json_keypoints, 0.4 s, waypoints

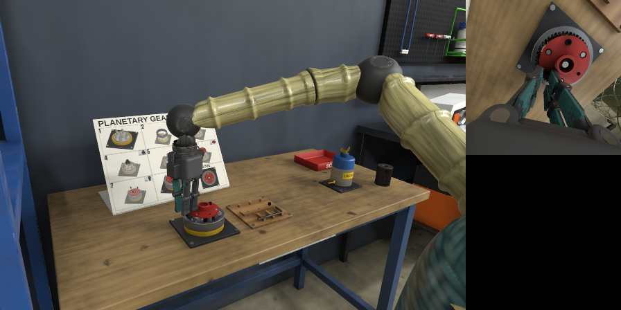R 758 21 79, 0 -1 -100, -97 -23 0, 14. Base. Camera 66 376 473, 77 -56 -31, -58 -81 3
{"arm": {"points": [757.9, 21.7, 198.8, 774.5, 24.4, 78.8, 741.5, 16.8, 78.9]}, "base": [0.0, 0.0, 0.000]}

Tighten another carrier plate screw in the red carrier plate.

{"arm": {"points": [774.8, 17.5, 200.2, 782.4, 10.7, 80.3, 766.8, 23.1, 80.2]}, "base": [0.1, 0.0, 0.000]}
